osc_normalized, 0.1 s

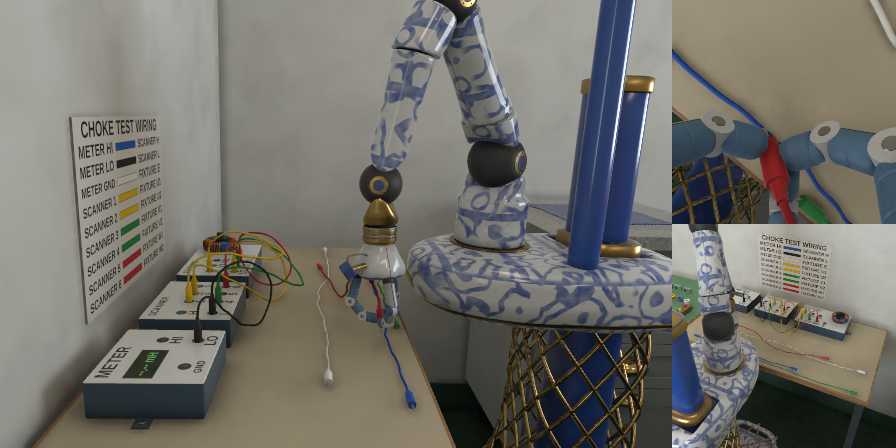R 302 157 845, -2 5 -100, 31 -95 -6, 6, tips 0 -19 132, 5 3 130, -7 4 130. Base. Camera 413 1010 1210, -3 -98 -21, -100 3 3

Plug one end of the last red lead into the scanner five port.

[0.017, -0.059, 0.084, 0.002, -0.001, -0.014, 1.00, 0.000, -0.008, 0.000, 0.006, -0.001, 0.006, -0.007, 0.005, 0.006, 0.000, 0.000, 0.000]
